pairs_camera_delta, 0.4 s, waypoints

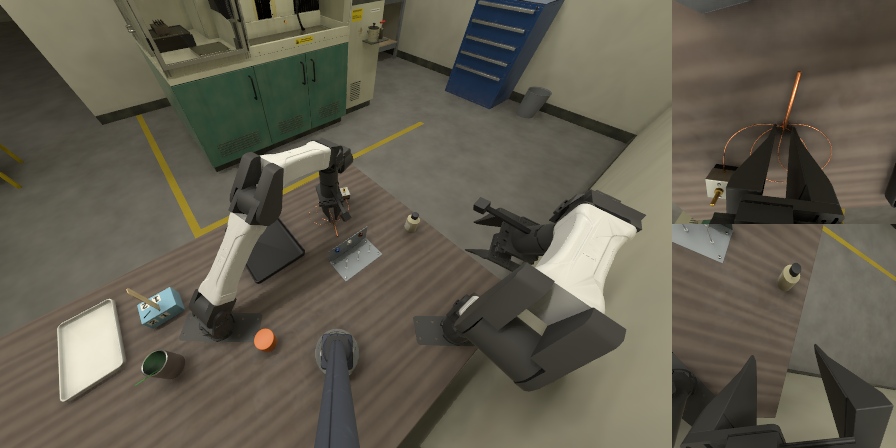R 347 30 576, -14 14 98, 39 -90 19, 75. L -11 -19 799, 0 58 81, -97 21 -15, 20. Camera 638, 0 -61 -80

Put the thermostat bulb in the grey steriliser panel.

R: position x=+0 y=+0 z=+0 rotation rx=+0.0 ry=-0.1 rz=-0.1 | L: position x=+1 y=+0 z=+0 rotation rx=+0.1 ry=+0.1 rz=-0.1 grip=-8
